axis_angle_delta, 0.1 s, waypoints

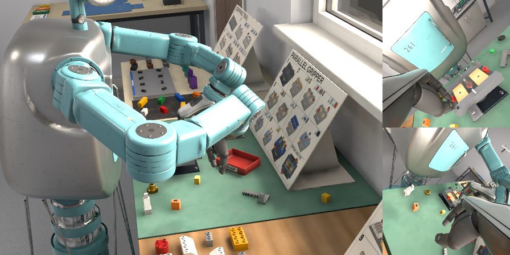R 398 -241 133, 0 0 -100, -34 94 0, 11, tips 15 28 125, 15 66 125, 6 44 74. L 363 -28 112, -7 0 -100, 100 1 -7, 0, tips 15 -38 125, 16 -56 125, 6 -45 63. Base. Camera 199 -1359 773, 11 90 -42, 99 -15 -6

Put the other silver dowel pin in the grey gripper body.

right position: 0.0 0.0 0.0; rotation: -0.25 0.17 0.95 0.5; gripper: 1.2; thumb: 0.0 0.0 0.0; index: 0.0 0.0 0.0; middle: 0.0 0.0 -0.1
left position: -0.4 -0.5 -1.1; rotation: -0.44 0.00 -0.90 1.1; thumb: 0.1 -0.8 -0.2; index: 0.1 0.6 -0.2; middle: 0.0 0.0 0.0
base: -0.1 0.0 0.0
